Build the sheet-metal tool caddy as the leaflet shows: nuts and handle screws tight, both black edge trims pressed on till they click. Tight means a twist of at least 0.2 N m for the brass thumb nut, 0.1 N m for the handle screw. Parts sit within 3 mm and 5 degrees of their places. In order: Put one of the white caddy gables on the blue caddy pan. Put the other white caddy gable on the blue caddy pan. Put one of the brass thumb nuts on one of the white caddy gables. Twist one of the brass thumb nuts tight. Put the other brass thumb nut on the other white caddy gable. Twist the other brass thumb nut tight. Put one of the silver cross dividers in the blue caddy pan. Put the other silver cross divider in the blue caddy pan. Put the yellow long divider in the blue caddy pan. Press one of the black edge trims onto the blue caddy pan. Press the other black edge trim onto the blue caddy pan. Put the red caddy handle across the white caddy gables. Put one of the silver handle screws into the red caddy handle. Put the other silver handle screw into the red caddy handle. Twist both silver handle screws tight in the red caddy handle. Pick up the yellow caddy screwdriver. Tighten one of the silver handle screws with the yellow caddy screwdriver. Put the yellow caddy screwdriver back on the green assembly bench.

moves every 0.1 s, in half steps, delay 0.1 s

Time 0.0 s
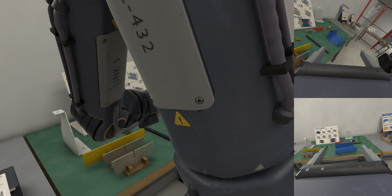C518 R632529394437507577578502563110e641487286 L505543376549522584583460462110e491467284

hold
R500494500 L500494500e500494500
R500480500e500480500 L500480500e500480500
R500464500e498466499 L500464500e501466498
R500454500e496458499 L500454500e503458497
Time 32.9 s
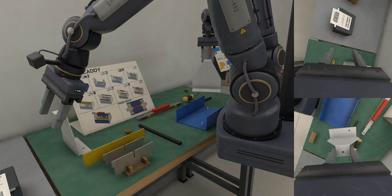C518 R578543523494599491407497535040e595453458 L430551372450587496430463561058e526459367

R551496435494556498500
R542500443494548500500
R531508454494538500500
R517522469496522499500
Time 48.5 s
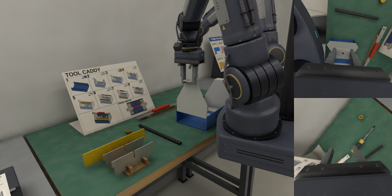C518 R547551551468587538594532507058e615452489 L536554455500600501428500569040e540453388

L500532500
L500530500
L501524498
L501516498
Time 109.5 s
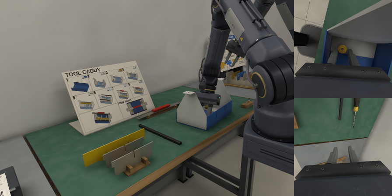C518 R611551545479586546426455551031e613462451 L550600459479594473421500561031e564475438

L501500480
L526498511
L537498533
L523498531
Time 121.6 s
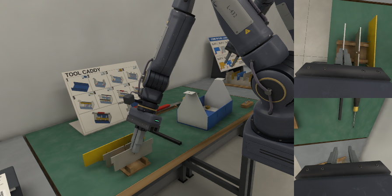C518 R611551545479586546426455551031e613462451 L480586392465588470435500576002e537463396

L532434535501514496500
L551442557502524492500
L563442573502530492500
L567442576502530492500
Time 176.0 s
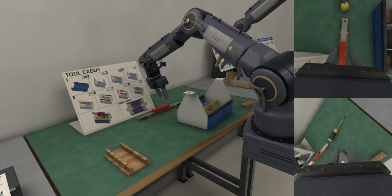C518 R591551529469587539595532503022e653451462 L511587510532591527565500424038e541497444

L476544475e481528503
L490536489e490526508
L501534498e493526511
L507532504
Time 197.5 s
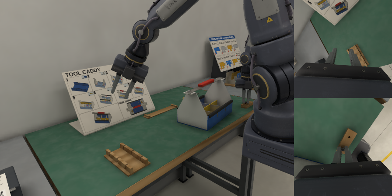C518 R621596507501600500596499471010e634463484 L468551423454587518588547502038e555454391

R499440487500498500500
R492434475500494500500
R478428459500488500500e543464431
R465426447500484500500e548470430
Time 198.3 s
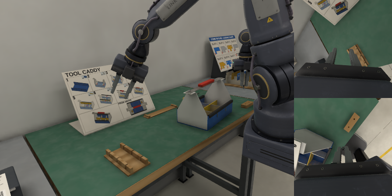C518 R608566495500600500599500487010e652451462 L468551422454587518588547502038e555454391

R420432526500482500500
R425444542500484500500
R440466546500486500500
R456488542499488502500
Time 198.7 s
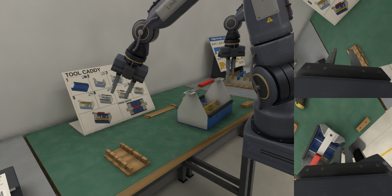C518 R591553502501600500600499499010e644453463 L468551422454587518588547502038e555454391

R476514527
R494530509
R502522501
R502506499
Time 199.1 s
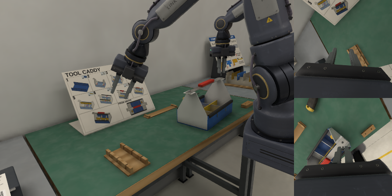C518 R587556507500600500600500503010e638454466 L468551422454587518588547502038e555454391

hold
hold
hold
R501502511499498498500
R499504518
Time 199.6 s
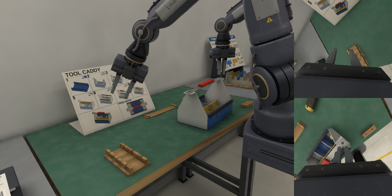C518 R587556507500600500600500504010e637455466 L468551422454587518588547502038e555454391

R500506515
R503506505
R502504499500500500500
R502502499
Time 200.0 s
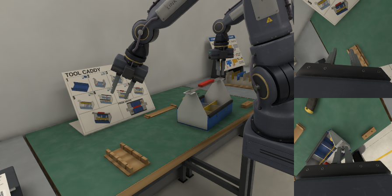C518 R587558510501600499600499504010e636455468 L468551422454587518588547502038e555454391

R502506499
R502508499e488502497
hold
hold
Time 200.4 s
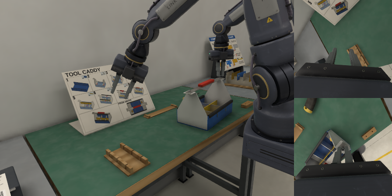C518 R587559509501600499600499504010e634456467 L468551422454587518588547502038e555454391

hold
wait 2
R502502501
R502506501
R502508499
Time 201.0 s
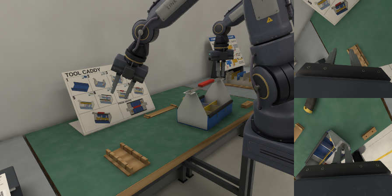C518 R587560510501600499600499504010e634456468 L468551422454587518588547502038e555454391

R502506499500508500500
R502504499500544500500
R502502499501584498500
R502502499501606498500e467504470
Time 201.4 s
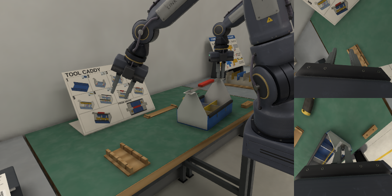C518 R587561509501600499598499481010e632456466 L468551422454587518588547502038e555454391

R502500499502608499500
R502500499502608499500
R502500499501600498500e463508469
R502500499501564498500
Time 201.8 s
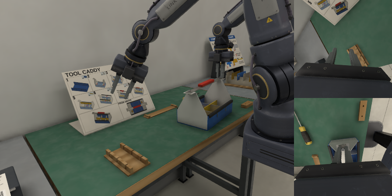C518 R587561510501600499554499416010e625457459 L468551422454587518588547502038e555454391

R502500499501522498500
hold
hold
hold
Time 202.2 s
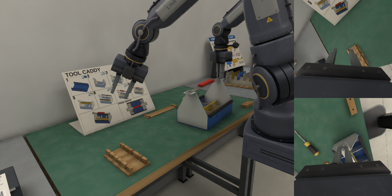C518 R587561510501600499538499407010e623457458 L468551422454587518588547502038e555454391

R502500499500500500514
R501498498500500500509
hold
hold
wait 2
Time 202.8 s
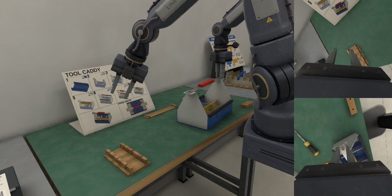C518 R586561509501600499538499407019e623457458 L468551422454587518588547502038e555454391

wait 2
L524500511497502497484e508498500
L552502524494506492500e521496506
L577502537489512487500e534494513
L595502546486516484500
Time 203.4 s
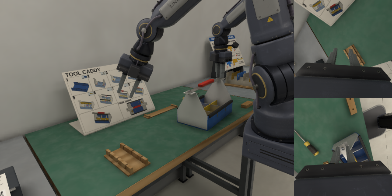C518 R586561509501600499538499407019e623457458 L478552427459590516591542496022e560453391

L604502553486516482500
L608502554485518479500
L608502552485518477500
R502500499 L612502553487518478500
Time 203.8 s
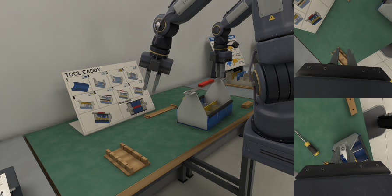C518 R586561509501600499538499407019e623457458 L501552438475596510594527479022e569452395

L610504554489518478500
L612504555489520478500
L604508551489518478500
L594510544491516479500
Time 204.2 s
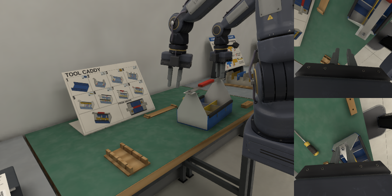C518 R587561509501600499538499407019e623457458 L525554450490599503593510465022e574452399

L574510534494514482500
L553508525497510487500
L527504514
hold
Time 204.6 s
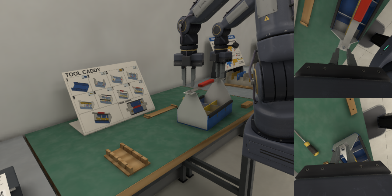C518 R587561510501600499538499407019e623457458 L536555455500600500591500458022e576453403

L502500499
hold
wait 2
L501510498500500500496
R500500500501494502500 L499520498
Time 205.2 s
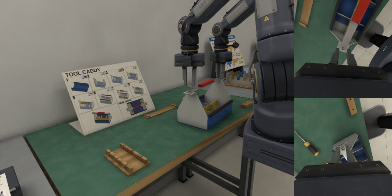C518 R587561509501600499538499407019e623457458 L536556455500600500591500458022e575453403

R500500500501460502500 L499526498
R502498499501426502500 L501522498500494500500
R502498499500412500500e524494525 L502512499500462500500
R501498498500408500500 L502502499500428500500
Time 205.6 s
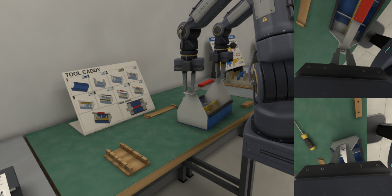C518 R587561510500600500569500428019e628456462 L536561455500600500593500463018e576454408

R501498498500408500500 L501498498500412500500
R502498499500410500500e520500524 L500498500500410500500
R502498499500410500500 L500500500500408500500
R501498498500408500500 L501500498500414500500e551522541
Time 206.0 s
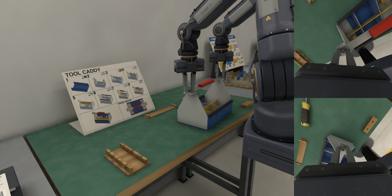C518 R587561510501600500599499490019e634456467 L536561455500600500596500528018e584457414

R501500498500410500500 L502500499499448502500e546522535
R501500498499414502500 L502502499e527514524
R501500498499448502500 Le512508516
R501502498500482500500 L501502498
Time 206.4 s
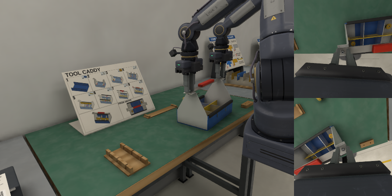C518 R587561510500600500586500551019e637456472 L536562455500600500582500558018e591460419

R501502498 Le504506507
R501502498
hold
hold
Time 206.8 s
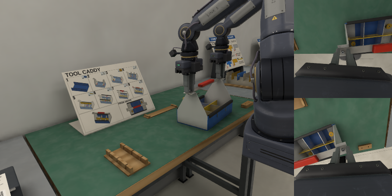C518 R587562510500600500584500554018e637456472 L536562455500600500582500557018e592461420

R501500498 L501500496
R501498498500500500482 L501498496500500500482
hold
L501498498
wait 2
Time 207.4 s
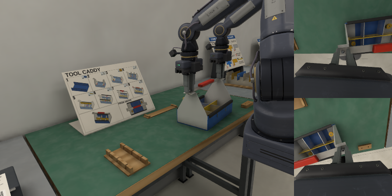C518 R587562510500600500584500554010e637456472 L536561455500600500582500557016e592461419

hold
R501498498500508500500 L501498498500508500500
R501498498500544500500 L501498498500544500500
R501498498500584500500e481498478 L501498498500584500500
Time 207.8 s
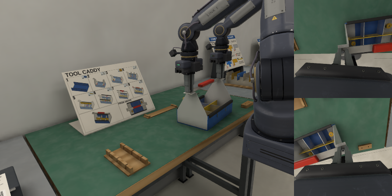C518 R587562510500600500588500548010e636456471 L536561455500600500585500552010e590460418

R501498496502604501500 L501498498500604500500
R499498496500606500500 L501498498501606498500
R499498496500604500500e470502471 L501498498501604498500
R499498498500606500500 L501498498502606501500
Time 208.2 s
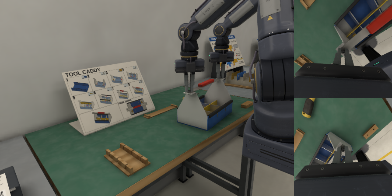C518 R587562510500600500596500474010e631456465 L536561455500600499597500478009e580456411

R499498498500604500500 L501498498502604501500
R499498498500606500500e464506465 L501498498500604500500
R499498498500606500500 L501498498500604500500
R499498498500608500500 L501498498500606500500
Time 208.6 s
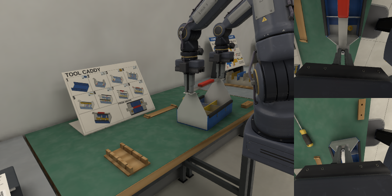C518 R587562510500600500549500413010e624457458 L536561455500600500552500415009e571454404

R499498498500604500500e462512465 L501498498500604500500
R499498498500606500500 L501498498500606500500
R498498499500604500500e458520464 L501498498500604500500
R500498500500604500500 L502498501500604500500
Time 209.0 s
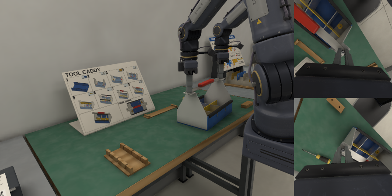C518 R587562510500600500471500404010e616460450 L536561455500600500474500403009e563454400

R501498498500604500500 L502498501500604500500
R501498498500606500500e454528465 L502498501500604500500
R501498498500606500500 L502498499500604500500
R501498498500604500500 L502498499500604500500
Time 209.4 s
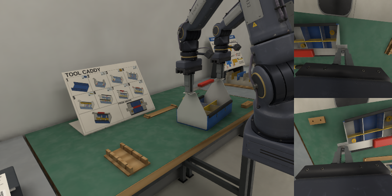C518 R586562510500600500411500454010e606466443 L536562455500600500413500450009e557455397

R502498499500604500500e458536472 L502498499500604500500
R502498499500606500500 L502498501500606500500
R502498499500604500500 L502498501500604500500
R502498499500604500500e460542479 L502498499500604500500e486502496
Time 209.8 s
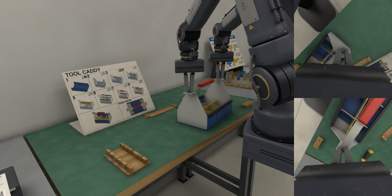C518 R586562510500600500405500531010e598473438 L536562455500600500404500527009e552456395

R502498499500606500500 L502498499500606500500
R502498499500606500500 L504498499500606500500
R502498499500604500500e466544487 L504498499500604500500
R502498499500600500500 L504498499500600500500
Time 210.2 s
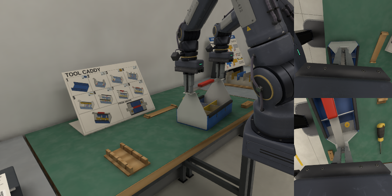C518 R586562510500600500456500590010e590483434 L536562455500600500452500588010e549456393

R502498499500562500500 L504498499500562500500
R502498499500520500500 L504498499500520500500
L504498499500504500500
hold
